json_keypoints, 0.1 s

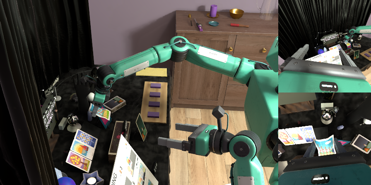R 837 -148 896, 32 -1 -95, 5 -100 2, 63. L 492 339 1215, 90 -38 -22, -43 -86 -28, 110. Base. Camera 531 1035 1857, 6 -81 -58, -100 -8 0
{"right": {"points": [798.9, -147.3, 1010.1, 835.3, -106.6, 895.5, 839.2, -189.5, 897.3]}, "left": {"points": [384.4, 383.9, 1240.8, 464.5, 282.7, 1196.3, 520.2, 394.3, 1233.0]}, "base": [0.0, 0.0, 0.000]}

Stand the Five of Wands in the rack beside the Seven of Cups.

{"right": {"points": [821.2, -128.4, 982.5, 873.1, -88.2, 873.9, 873.8, -170.8, 875.0]}, "left": {"points": [384.4, 383.8, 1240.7, 464.5, 282.6, 1196.2, 520.3, 394.1, 1233.1]}}
